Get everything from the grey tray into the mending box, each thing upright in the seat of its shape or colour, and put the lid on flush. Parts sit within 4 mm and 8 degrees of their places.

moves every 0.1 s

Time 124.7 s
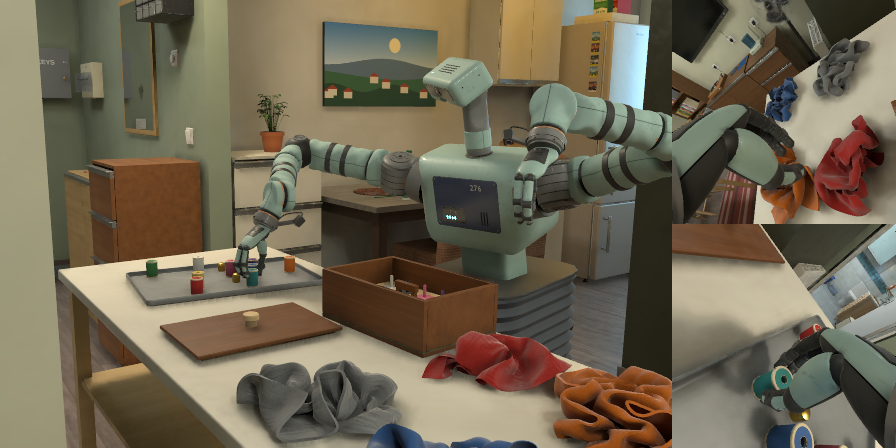C510 R452601646500600500429500430025t513519605i518557605m503557606e478534734 L581546522500600500549500587020t512477604i518444605m503444605e664520560

R501497501t500505499i500499500m500498499
R501489501t501512497i500497499m500496498
R502478500t502513497i500497499
R504466497500499500500i500495499m501496499
R507457495500497500500t501510498m501495499
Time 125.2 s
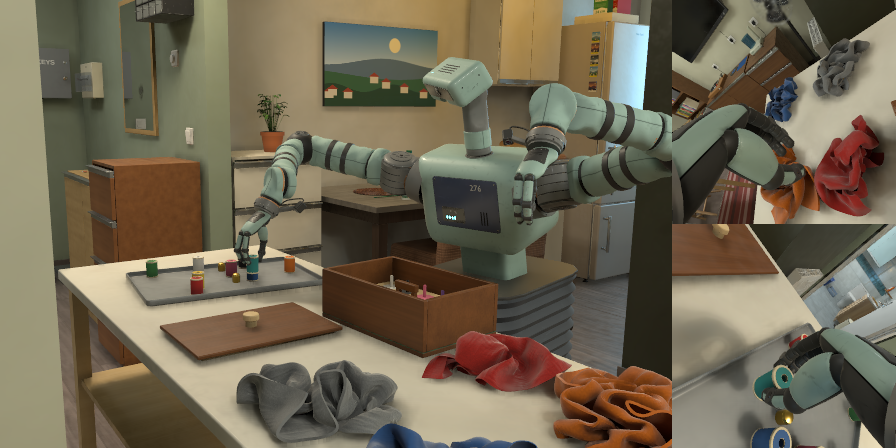C510 R454590645500600500429500429022t513522604i518557605m503557605e479531735 L581546522500600500549500587020t512477604i518444605m503444605e664520560

R513453490500495500500
R519453484500492500500i499494498m500494498
R525458478500489500500t500512497i499493498
R530465473500487500500t501513497i499493498m500494498
R534473469500485500500t501512497i500494498
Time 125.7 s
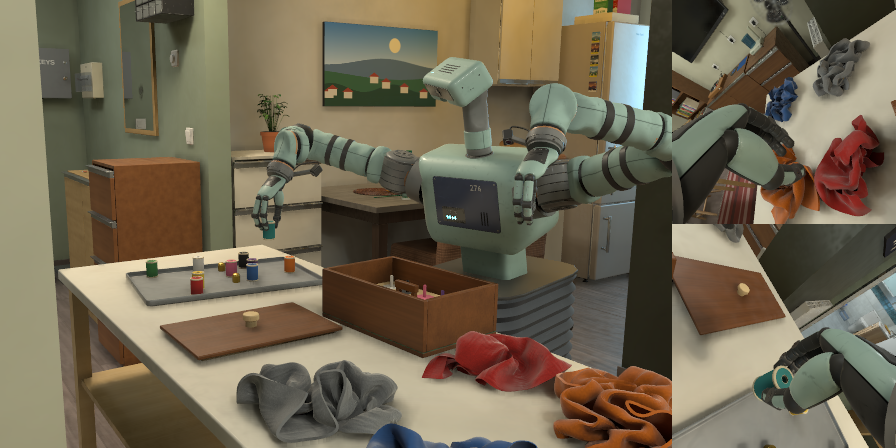C510 R466569633499600500444500417022t513522604i518556605m503556605e478525729 L581546522500600500549500587020t512477604i518444605m503444605e663520560

R536480466500483500500t501510498i500495499
R538487465500483499500m500495499
R540492464500482499500e495497462
R540496464499482500500t500511497
R540499464499483500500t500513497i499493498m501494498
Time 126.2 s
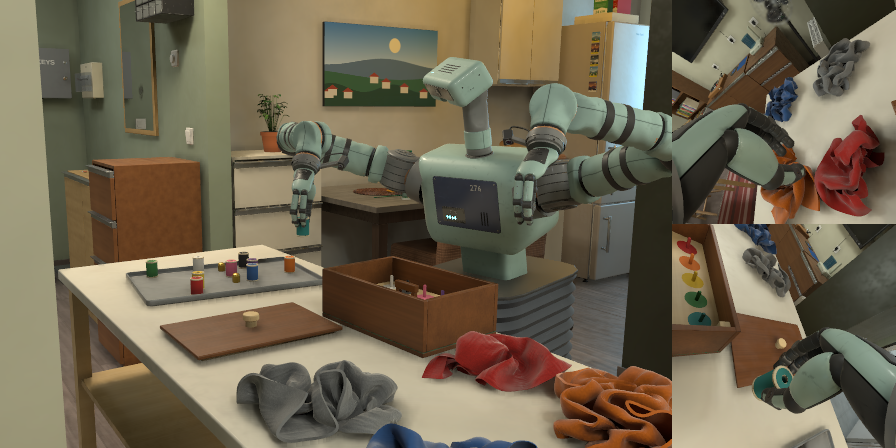C510 R487564613499600500475500403022t513522605i518556605m503556606e475524710 L581546522500600500549500587020t512477604i518444605m503444605e664519560

R539503464499482500500t501514496
R539505465499482500500
R538510466499483499500
R536516467499484499500
R531524472499486500500
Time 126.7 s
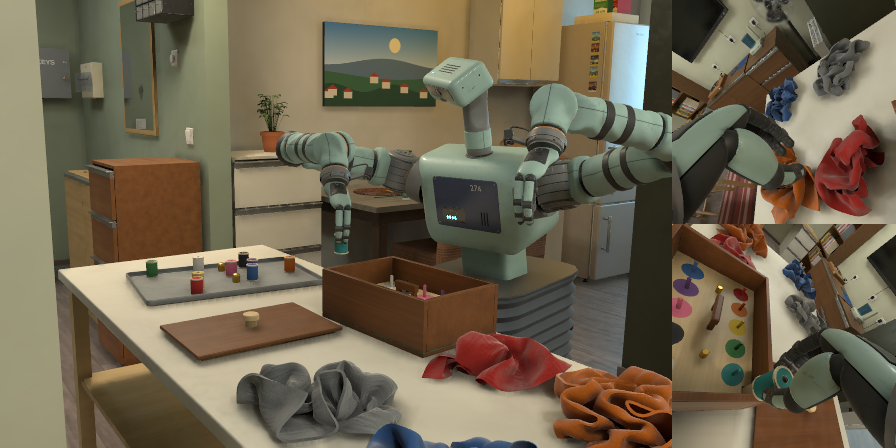C510 R508570593500600500507500400022t513522604i517556605m503557606e476529686 L581546522500600500549500587020t512477604i518444605m503444605e664519560

R525530478499489500500
R515528488499493500500
R505521496
R501511501t500511497i500494498
R500503502t500509498i500495499
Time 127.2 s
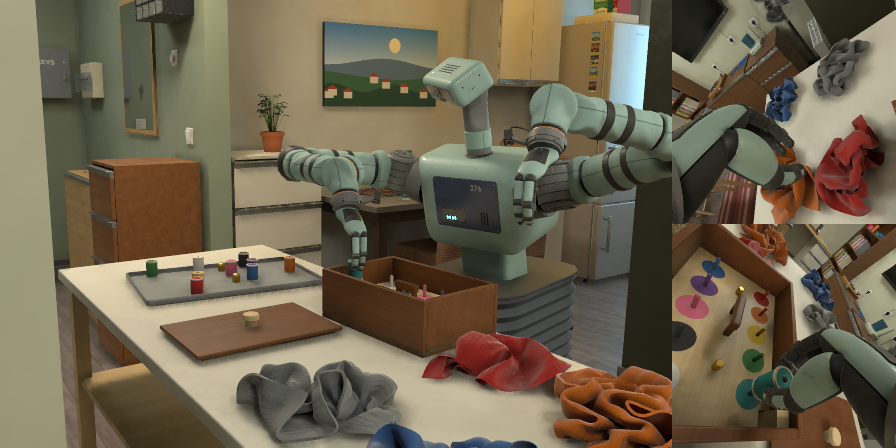C510 R513582588500600500516500401022t513522604i518556605m503556606e478537678 L581546522499600500549500587020t512477604i518444605m503444605e664519560

hold
Rm500495498
hold
hold
hold
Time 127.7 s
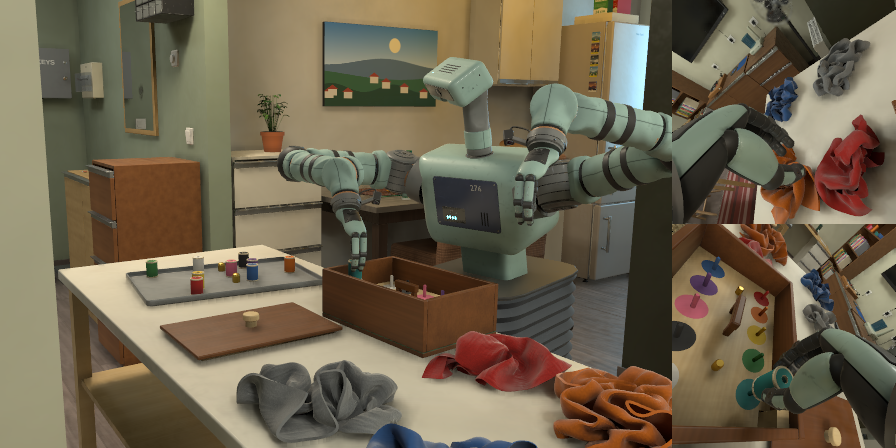C510 R513582588500600500516500401022t513521605i518556605m503556606e477537678 L581546522499600500549500587020t512477604i518444605m503444605e664519560

R499498502
hold
hold
hold
R500500501499500499500
R501501502
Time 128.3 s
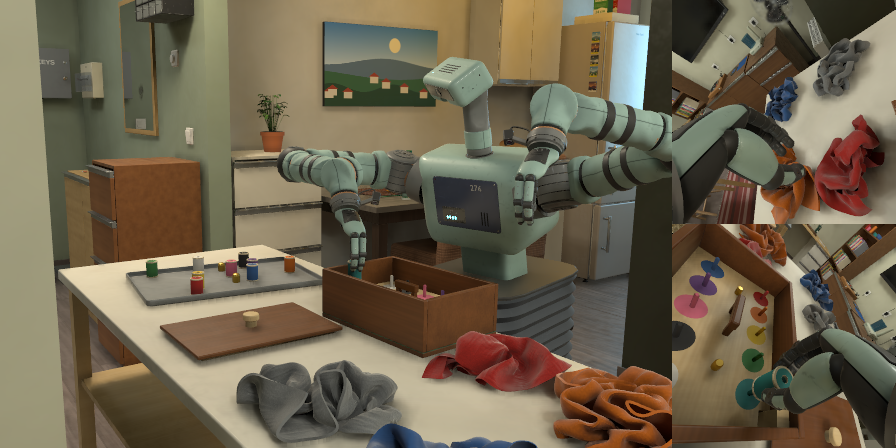C510 R513582588500600499516499401022t513521605i518556605m503556606e477538678 L581546522499600500549500587020t512477604i518444605m503444605e664519560

R501503502499500500500
R500505502
R500507501
R500509501
R500509502
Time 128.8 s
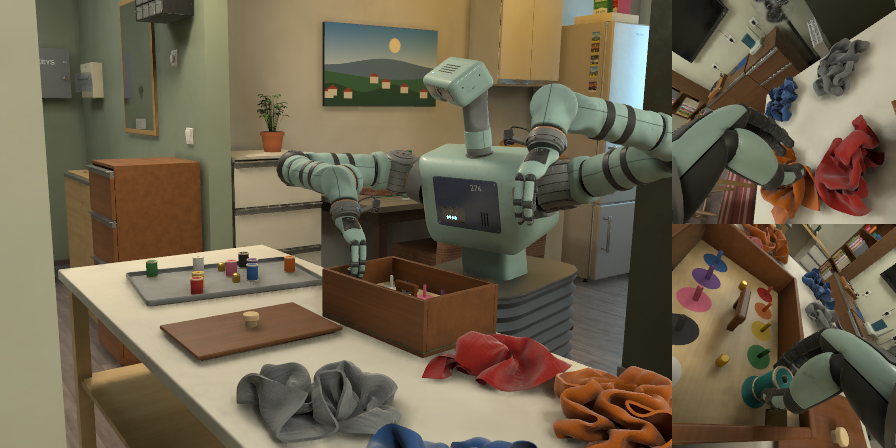C510 R513587588500600499516499401022t513521605i518556605m503556606e477540678 L581546522499600500549500587020t512477604i518444605m503444605e664519560

R500508502
R500506502
R500504501
hold
hold
R501499502
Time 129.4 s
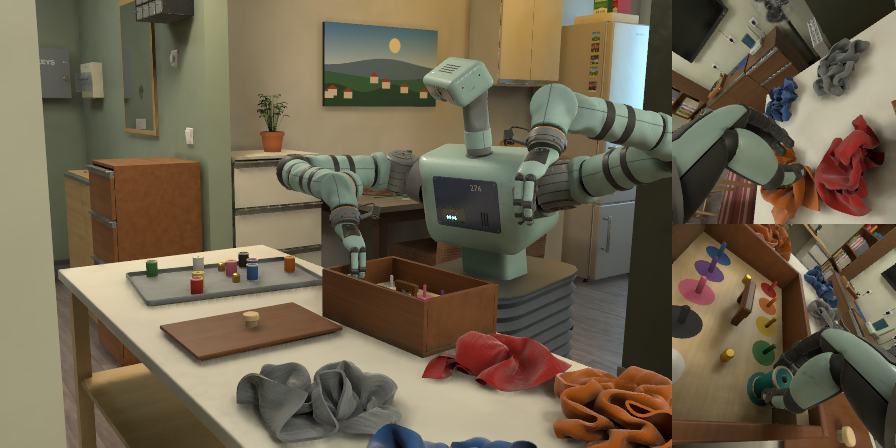C510 R513590588500600499516499401022t513521605i518556605m503556606e477543678 L581546522499600500549500587020t512477604i518444605m503444605e664519560

hold
Rt501507499i500496499m500496499
R500498501t500502500i500499500m500499500
Rt500499500i500501500m500501500
Ri500502500m500502500
Rt500499500i500502500m500502500
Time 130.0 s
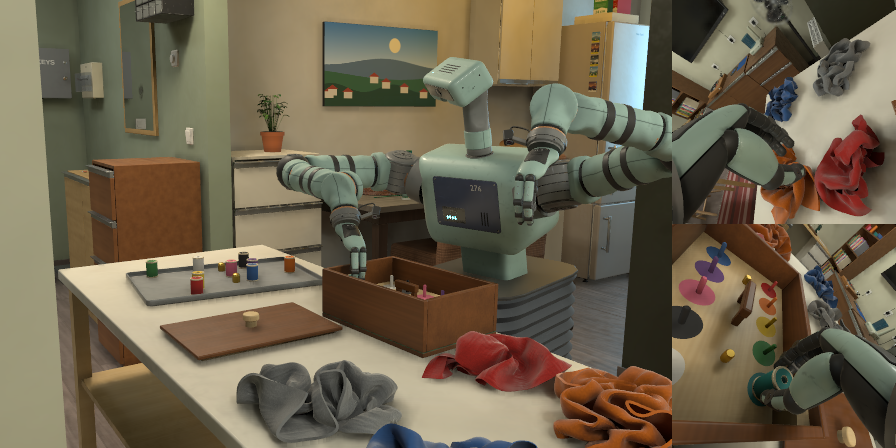C510 R513590588500600499516499401026t513520605i518558605m503558606e477543678 L581546522499600500549500587020t512477604i518444605m503444605e664519560

Rt500498500i500503500m500503500
Rt500495500i500505500m500506500
Rt500495500i500505500
Ri500504500
hold
hold
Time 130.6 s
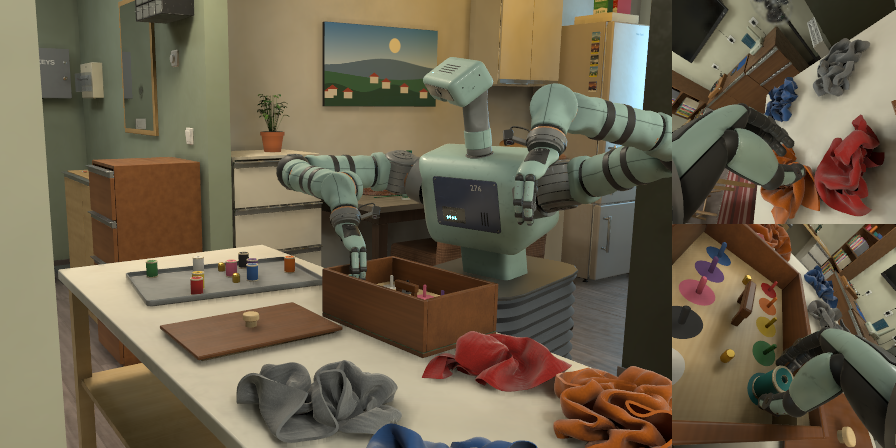C510 R513590588500600498516498401037t513514605i518564605m503564606e477543678 L581546522499600500549500587020t512477604i518444605m503444605e664519560

hold
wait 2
R500490502
R499479503
R494468508500501500500
R487462516500503500500
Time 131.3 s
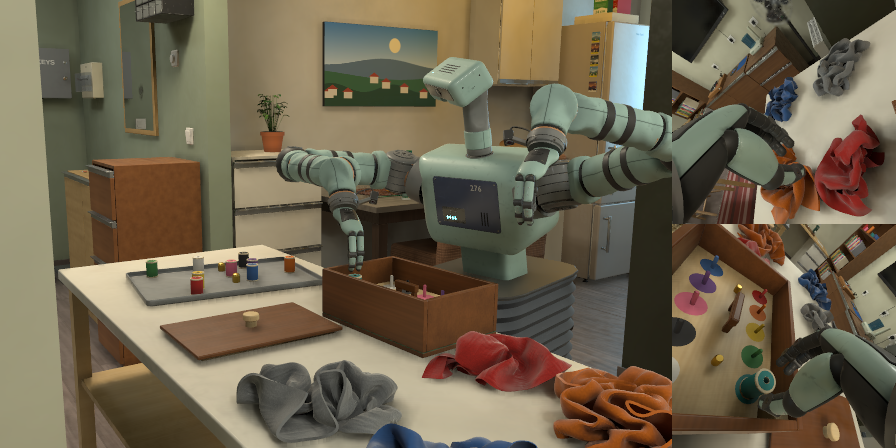C510 R511580590500600498515498401037t513514605i518564605m503564606e477538680 L581546522499600500549500587020t512477604i518444605m503444605e664519560

R478467527500505500500
R469476536500507500500
R465485541501508500500
R463491542501508500500
R463494541501509500500e499492546
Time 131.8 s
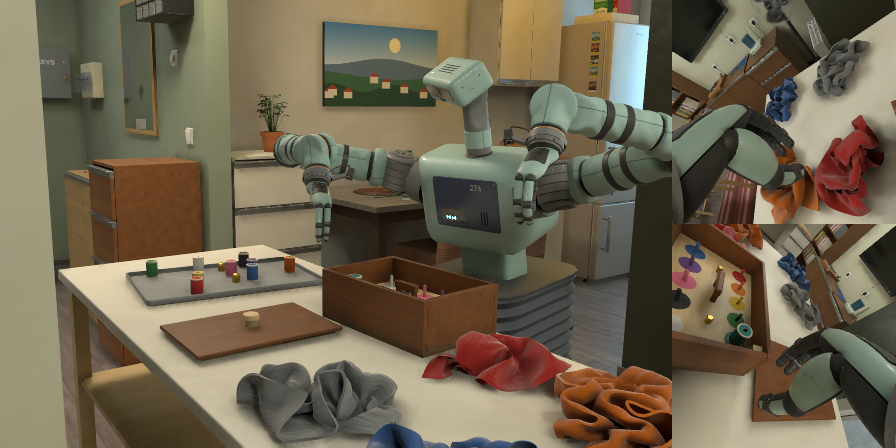C510 R494570610500600498501498400037t513514605i518564605m503564606e473531702 L581546522499600500549500587020t512477604i518444605m503444605e664519560

R463497542501509500500
R463498542501508500500
R463499542501509500500
R463500542501509500500
R463499542501508500500
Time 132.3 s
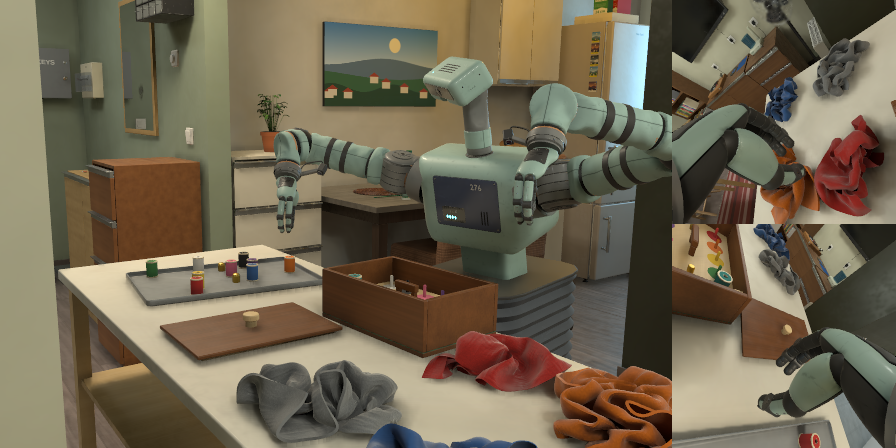C510 R473570633500600499484499401037t513514605i518564605m503564606e477528728 L581546522499600500549500587020t512477604i518444605m503444605e664519560

R464499542501508500500
R464499542501509500500
R464499541501509500500
R464500541501509500500
R464502541500509500500
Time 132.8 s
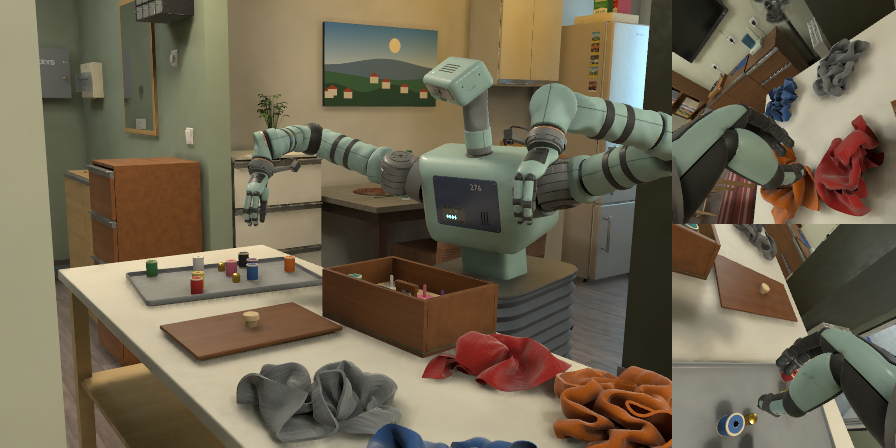C510 R453570656500600499468499405037t513514605i518564605m503564606e486525746 L581546522499600500549500587020t512477604i518444605m503444605e664519560

R464505541500508500500
R464508540501508501500
R465512539501509501500
R467518538501508500500
R470525535501507500500
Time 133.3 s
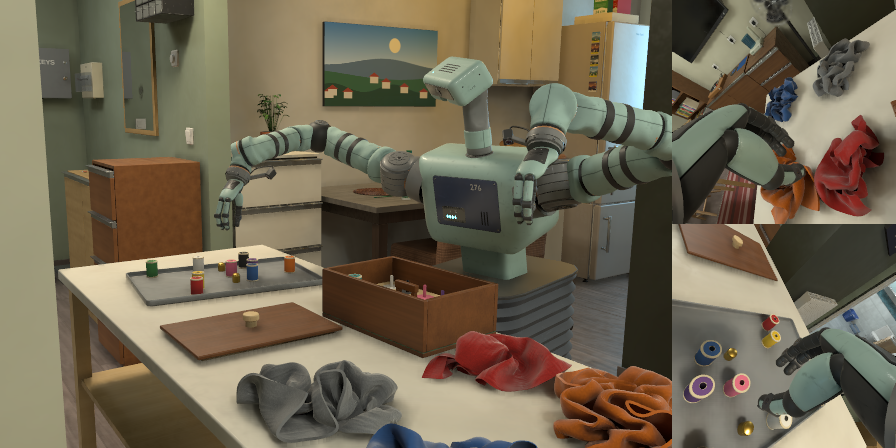C510 R434578677501600500454500411037t513514605i518564605m503564606e492524753 L581546522499600500549500587020t512477604i518444605m503444605e664519560

R476532528500506501500
R483536520500505501500
R491531512
R497522505
R501511501
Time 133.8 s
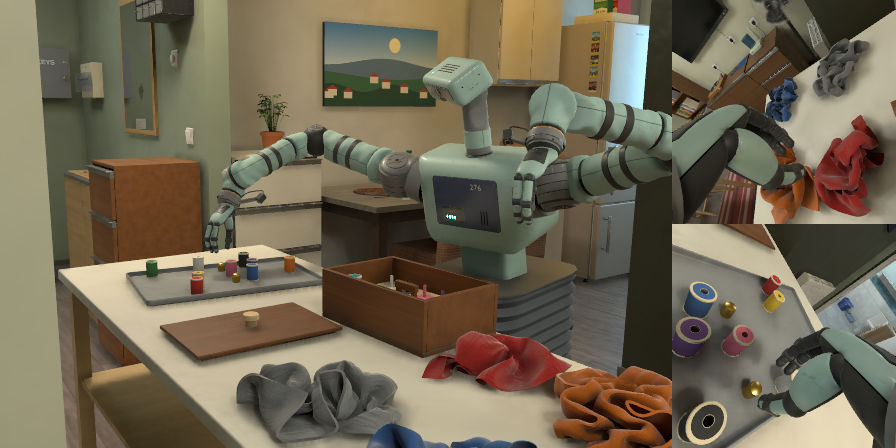C510 R427595685500600500449500414037t513514605i518564605m503564606e490527752 L581546522500600500549500587020t512477604i518444605m503444605e664519560

hold
R501498501
hold
R501499500
R502503500500501500500
R502507500
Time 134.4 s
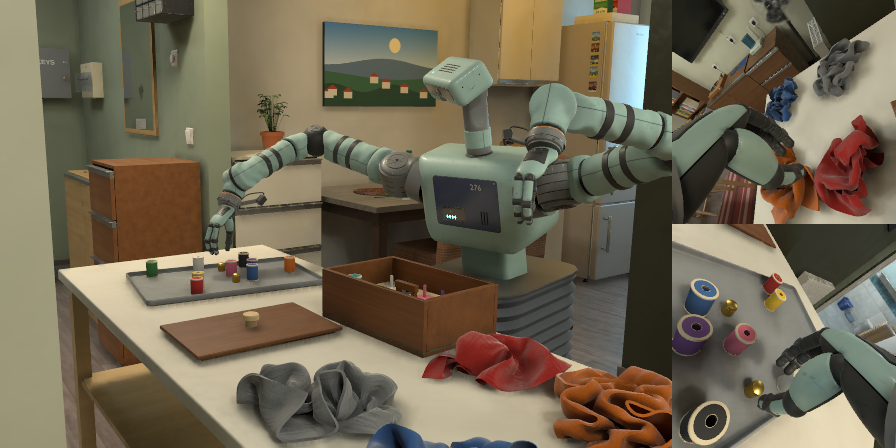C510 R427596685500600500449500414037t513514605i518564605m503564606e490527752 L581546522500600500549500587020t512477604i518444605m503444605e664519560

R502511500
R501515500
R501515500
R501513500t500505500i500497500m501496500
R501509501t500507500i500495500m501494500
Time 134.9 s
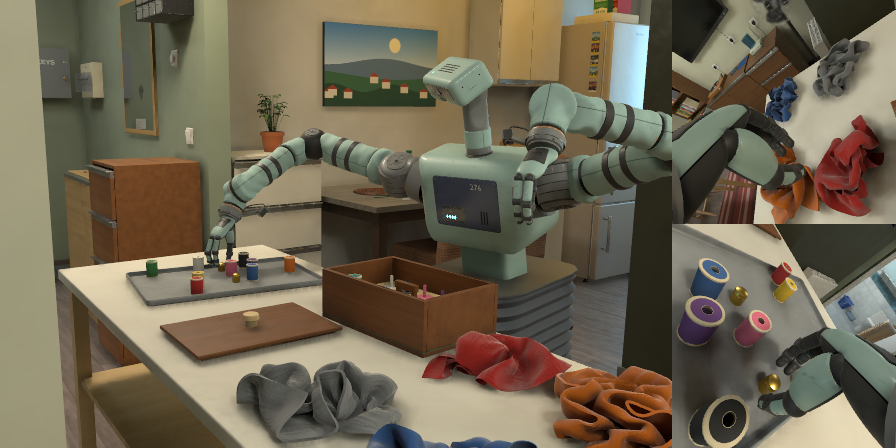C510 R428604685500600500449500414036t513515605i518564605m503564606e488530750 L581546522500600500549500587020t512477604i518444605m503444605e664519560

R501506501i500495500m500494500
Rt500506499i500495500m500494499
Rt500505500i500495500m500494499
Rt500505500i500495500m500494500
Ri500495500m500495500
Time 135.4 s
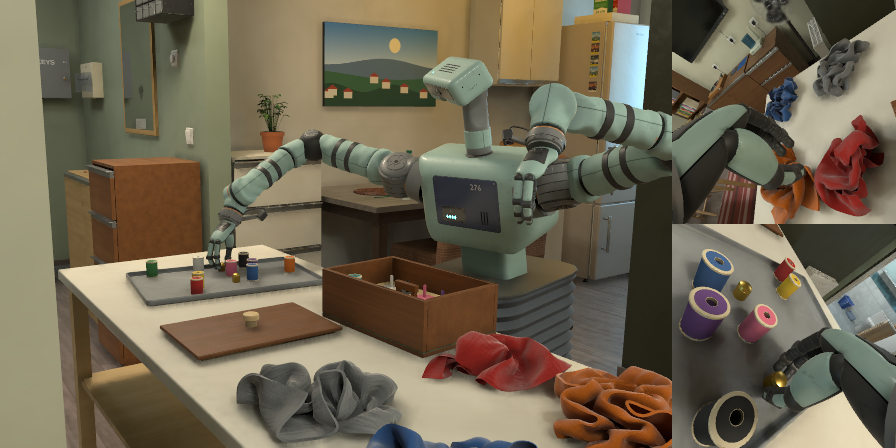C510 R428606685500600500449500414018t513524605i518556605m504554605e487530750 L581546522500600500549500587020t512477604i518444605m503444605e664519560

R501499500t500505500i500495500m500495500
Rt499500500i500494500m500499500
R501497501t500502499i500499499m500499499
R501490500t500507498i499497499m500498499
R503480499t501509498
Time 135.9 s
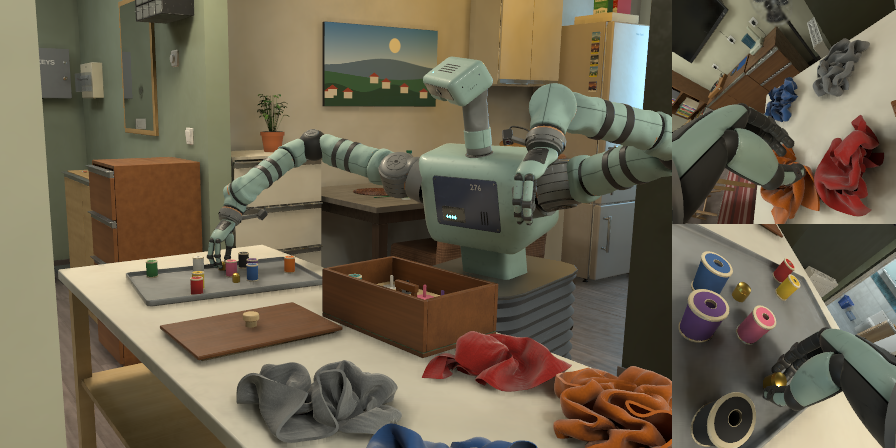C510 R428604685500600500448500414014t513525605i518552605m503551605e488530750 L581546522500600500549500587020t512477604i518444605m503444605e664519560

R507468495t501506498
R512460490
R519459483t500505499m500497499
R526461477t500506499i500496499
R531468473
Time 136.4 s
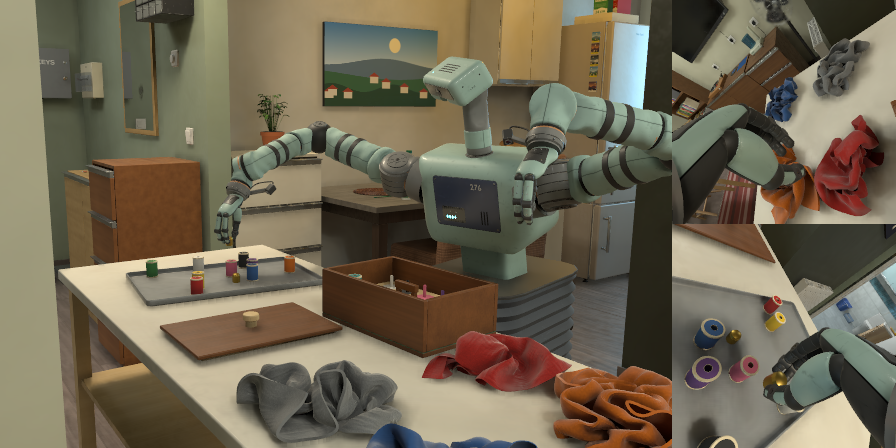C510 R436585677500600500448500414013t513526605i517552606m503551606e492524753 L581546522500600500549500587020t512477604i518444605m503444605e664519560

R534474469t500507498i500495498
R537479467
R538483466
R538487466i500496499
R539490465e485504480
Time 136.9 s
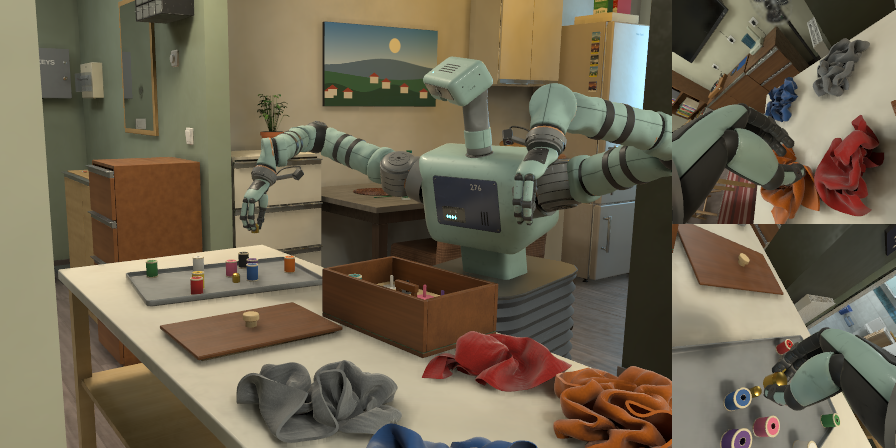C510 R455575659499600500448500414013t513526604i518552605m503551606e489525750 L581546522500600500549500587020t512477604i518444605m503444605e663519560

R539493465
R539494465
R539496466
R539497465
R539498465500499499500
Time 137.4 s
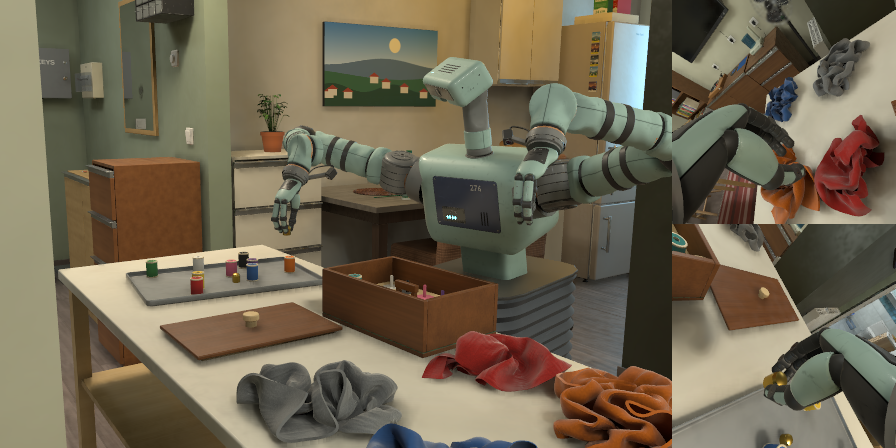C510 R476573639500600500448500414013t513526604i518552605m503551606e479527733 L581546522500600500549500587020t512477604i518444605m503444605e663519560

R540499465
R540500465
R539501465
R539502466
R539502466499500500500
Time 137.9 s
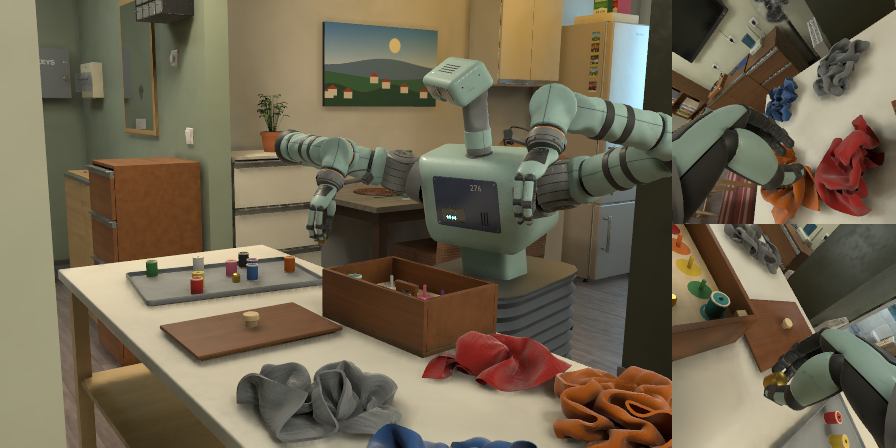C510 R497573618500600501449501414013t513526604i518552605m503551606e473528704 L581546522500600500549500587020t512477604i518444605m503444605e664519560

R539504466
R538506466
R538508466
R537511468
R533517471
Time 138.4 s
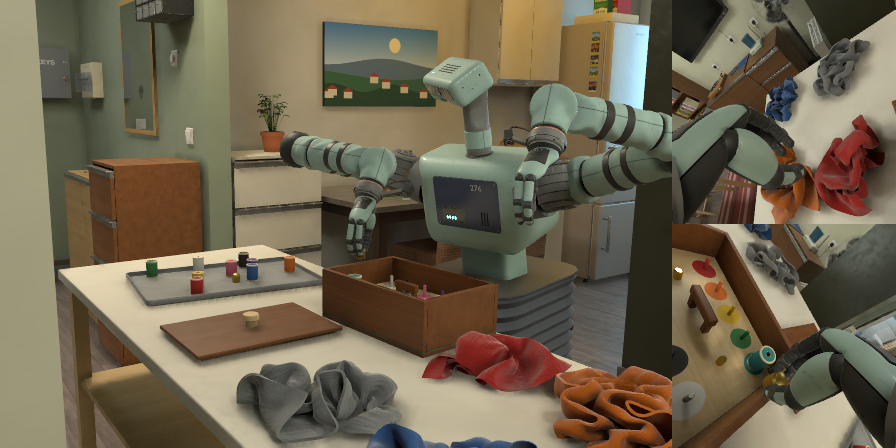C510 R518578598500600501449500414013t513526604i518552605m503551606e480529675 L581546522500600500549500587020t512477604i518444605m503444605e664519560

R527522476
R517522486 L500498502
R508517494
R503509499t501506499
Rt501505499i499497499
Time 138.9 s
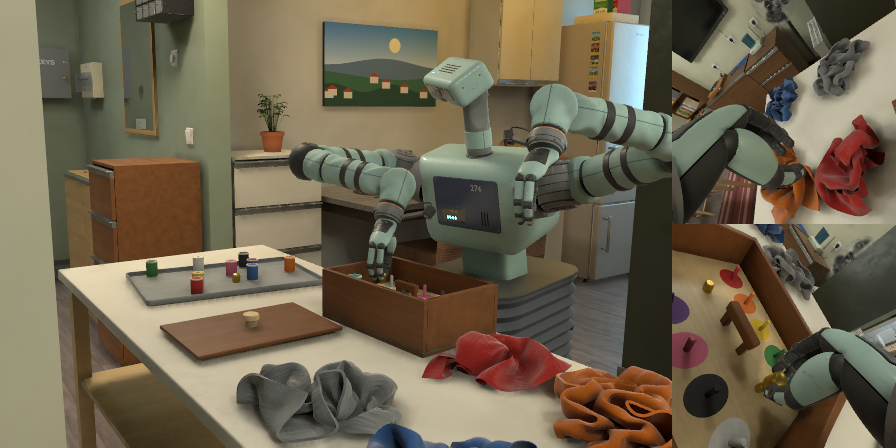C510 R527588590500600500449500414013t513526604i518552605m503551606e486535663 L581546522500600500549500587020t512477604i518444605m503444605e664519560

hold
hold
R500501502i500497499
R500504502
R500508502
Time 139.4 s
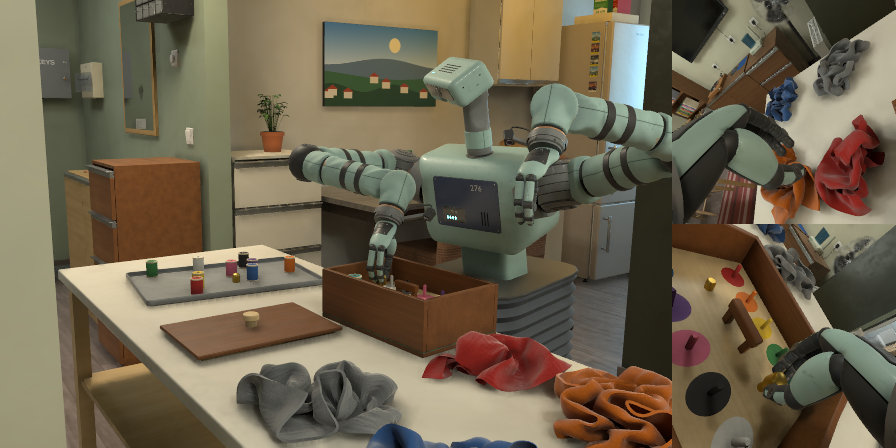C510 R527590591500600500449500414013t513526605i518552605m503551606e485536663 L581546522499600500549500587020t512477604i518444605m503444605e664519560

R500509502
R500508502
R500506501
hold
hold
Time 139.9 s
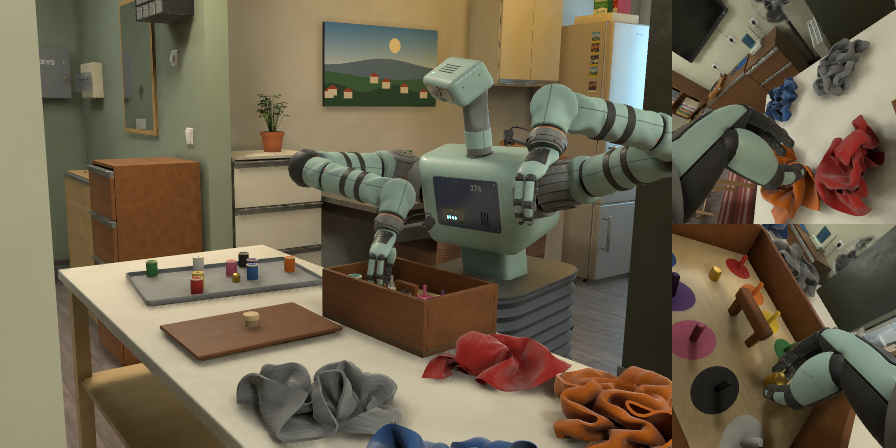C510 R527594590500600500449500414013t513526605i518552605m503551605e485539663 L581546522499600500549500587020t512477604i518444605m503444605e664519560

hold
Rt500503499i500498499m500499499
Rt500499500i500499500m500499500
Ri500501500m500501500
Rt500499500i500502500m500502500
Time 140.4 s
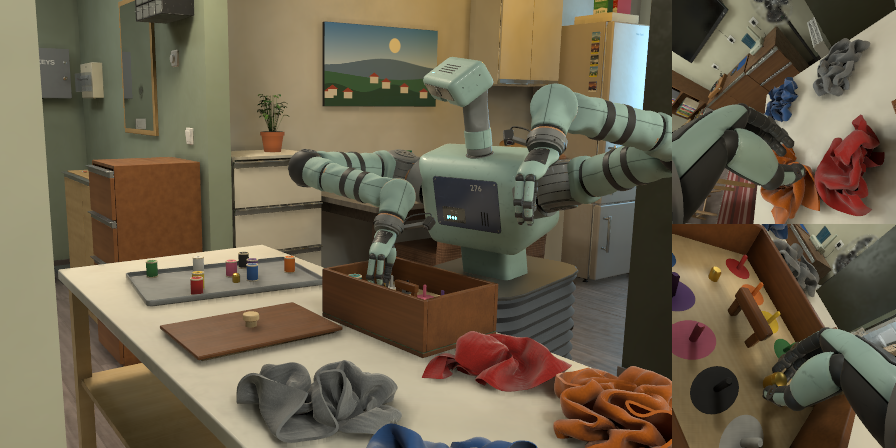C510 R527594590500600500449500414015t513524605i518553605m503552606e485539663 L581546522499600500549500587020t512477604i518444605m503444605e664519560

Rt500498500i500503500m500503500
Rt500497500i500503500m500503500
Rt500495500i500505500m500507500
hold
hold
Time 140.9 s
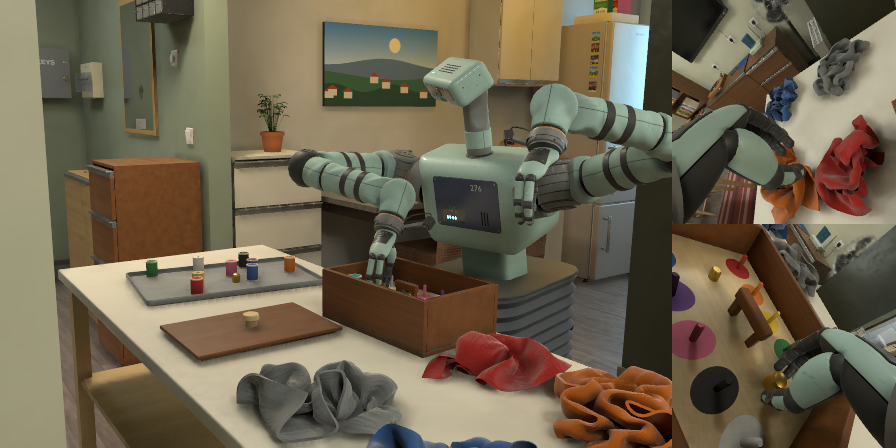C510 R527594590500600500449500414026t513520605i518558605m503558605e485539663 L581546522499600500549500587020t512477604i518444605m503444605e664519560

hold
hold
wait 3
R500490502
R499480503
R494469506
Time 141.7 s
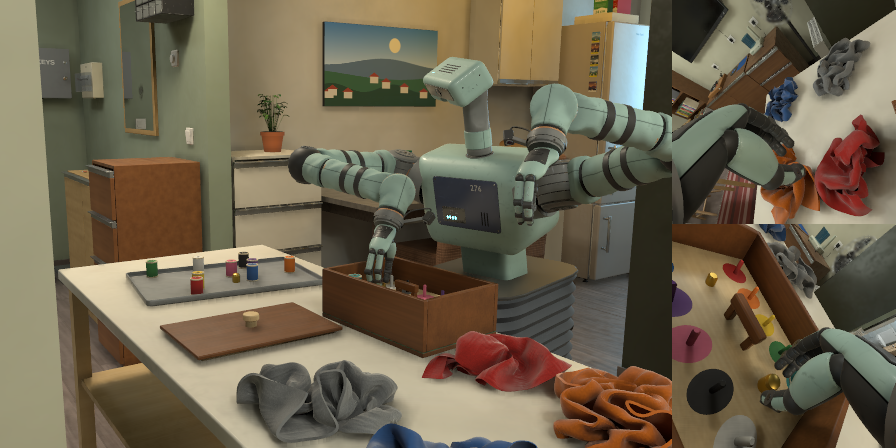C510 R527590591500600500449500414028t513519605i518559605m503560605e485536664 L581546522499600500549500587020t512477604i518444605m503444605e664519560

R487463511500498500500t500498500i500502500m500502500
R474471521500497500500
R462483530500496500500i500502500
R457492533501495500500
R456497534501495500500
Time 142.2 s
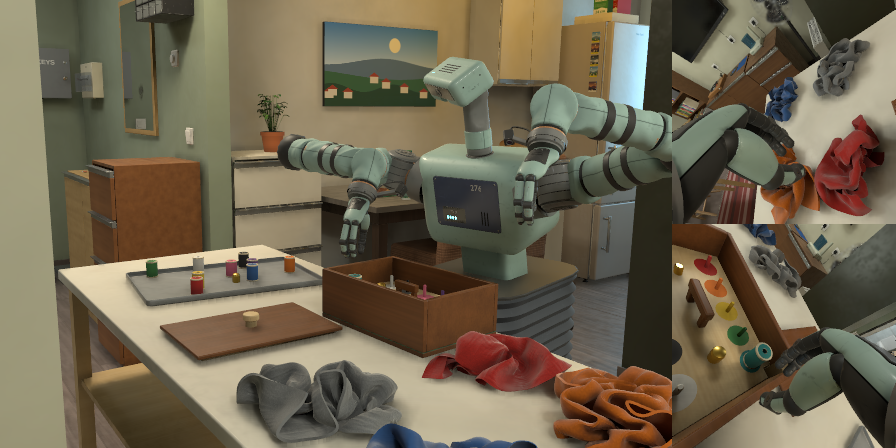C510 R511578603500600500455500411032t513517605i518561605m503562605e476531684 L581546522499600500549500587020t512477604i518444605m503444605e664519560

R457499534500495500500
R457499534500495500500
R457499533501495500500
R457499533501495500500
R457499534500495500500
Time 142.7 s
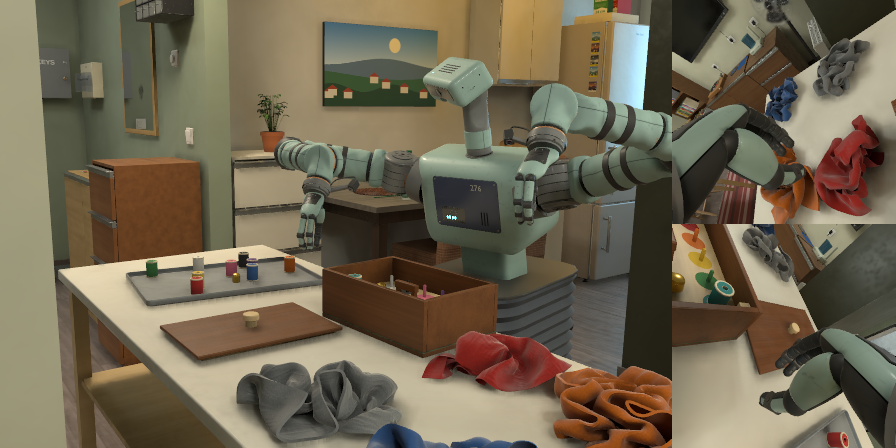C510 R487578621500600500464500407032t513517605i518561605m503562605e473533714 L581546522499600500549500587020t512477604i518444605m503444605e664519560

R457499534500495501500
R457500533500495501500
R457500533500495500500
R457502533501495500500
R458505533501495500500
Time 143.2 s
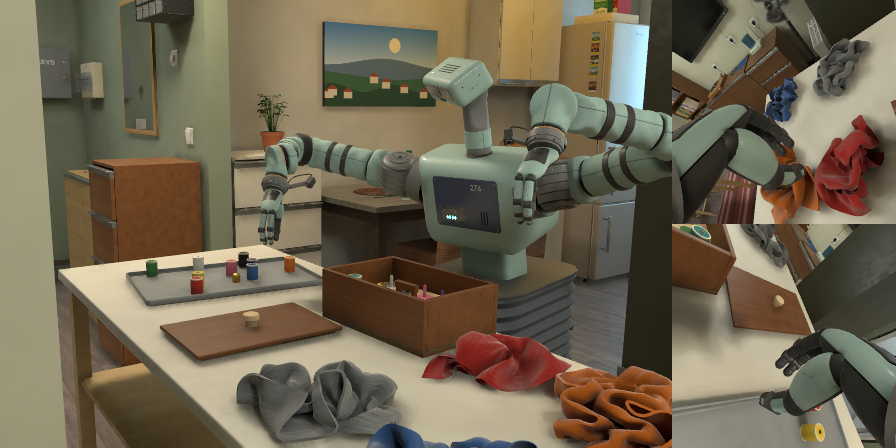C510 R463579640500600500473500404032t513517605i518561605m503562605e479532735 L581546522499600500549500587020t512477604i518444605m503444605e664519560

R459509532500495500500
R460513531500496501500
R465521527500496501500
R472527522500496501500
R483525514e497508497
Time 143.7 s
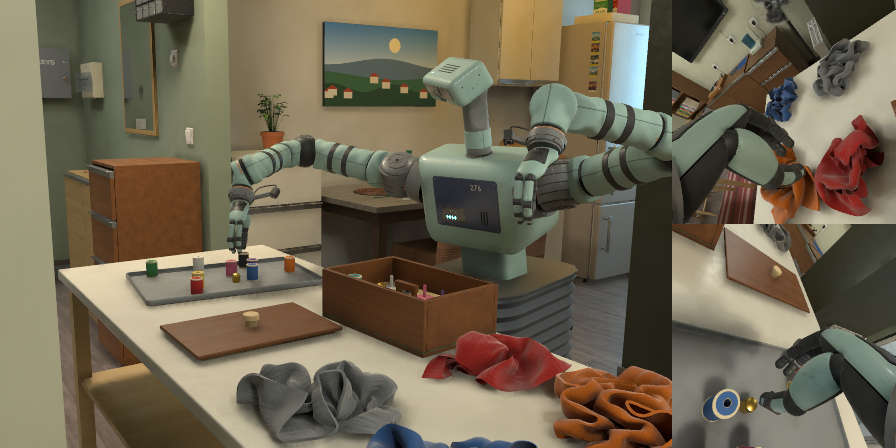C510 R443589655500600499481499402032t513517605i518561605m503562605e481534742 L581546522499600500549500587020t512477604i518444605m503444605e664519560

R493519506e497505496
R499510502
hold
hold
hold
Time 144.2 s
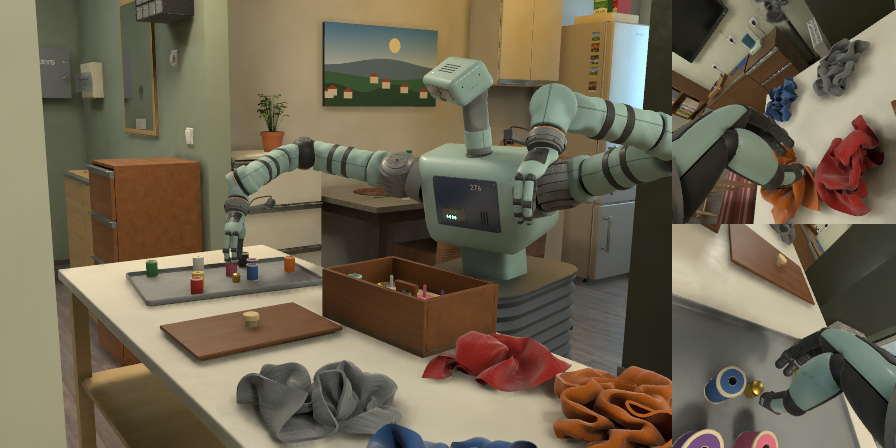C510 R441595657500600500481500402032t513517605i518561605m503562605e481535741 L581546522500600500549500587020t512477604i518444605m503444605e664519560

hold
hold
R502499500
hold
R501498500
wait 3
R502503501
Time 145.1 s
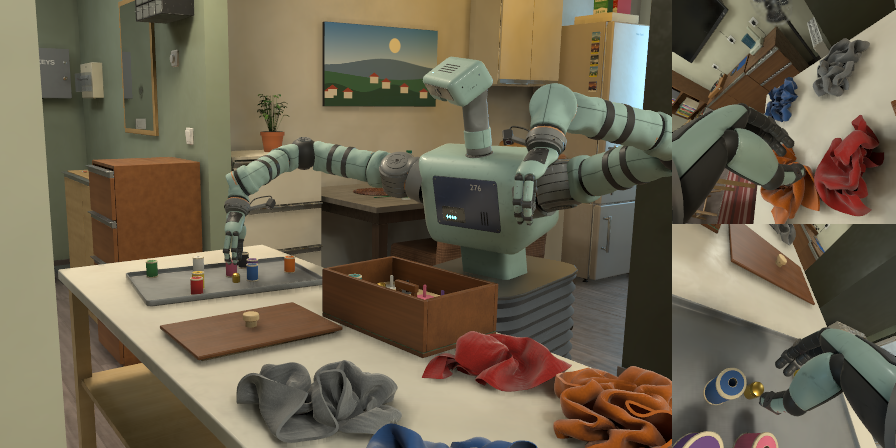C510 R441595656500600500481500402032t513517605i518561605m503562605e481535741 L581546522500600500549500587020t512477604i518444605m503444605e664519560

R502508501501500500500
R501512501
R501515501
R501515501
R501513501t500504500i500498500m500497500
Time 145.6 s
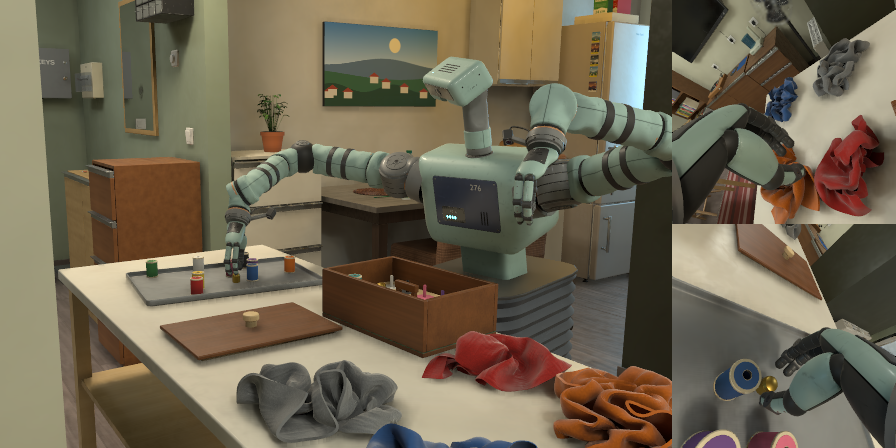C510 R441602657500600501481501402032t513517605i518561605m503562605e480538740 L581546522500600500549500587020t512477604i518444605m503444605e664519560

R501509501t500506500i500495500m500494500
R501506501t500506500
R501503500t500505500i500495500m500494500
Rt500505500i500495500m500494500
Rt500504500i500495500m500494500
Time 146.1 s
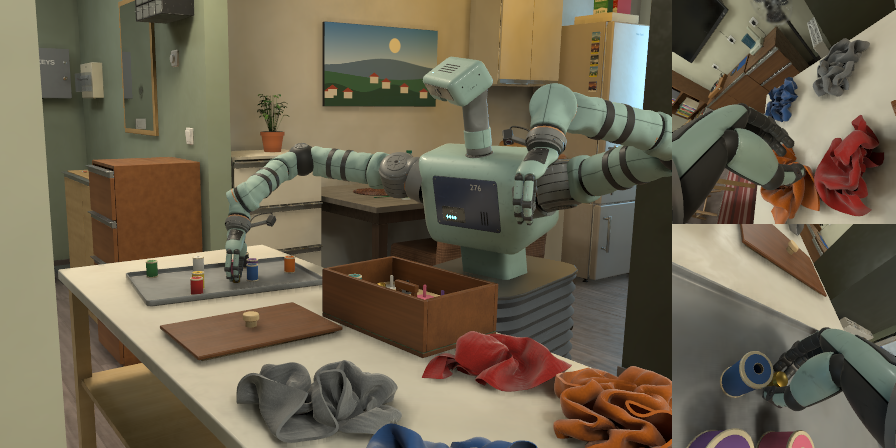C510 R441606657500600501481501402017t513525605i518555605m503554606e479540740 L581546522500600500549500587020t512477604i518444605m503444605e664519560

Rt500505500i500495500m500494500
Rt500501499i500498500m501499499
Rt500506498i500498499m501498499
R501497501t500509497i500497498m501498498
R501489500m500497499
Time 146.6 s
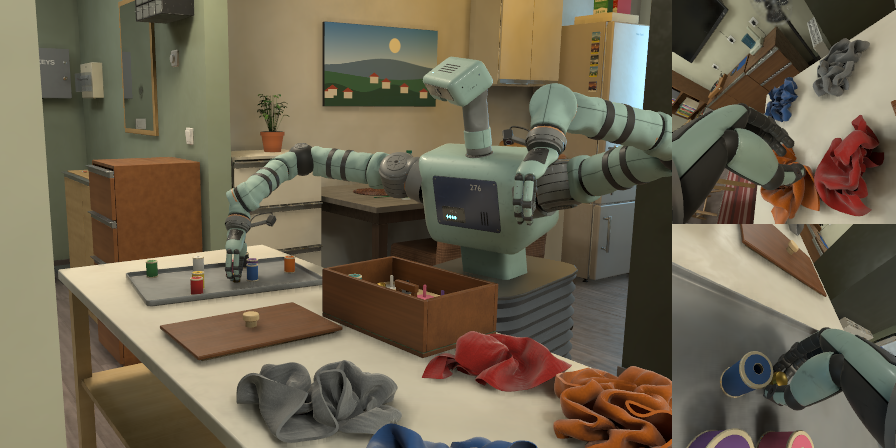C510 R441606657500600501481501402014t513526604i518552605m504552606e480540740 L581546522500600500549500587020t512477604i518444605m503444605e664519560

R503479499i499496499
R509468495t501507498
R514458489m500496498
R522457481i500496499
R530462475
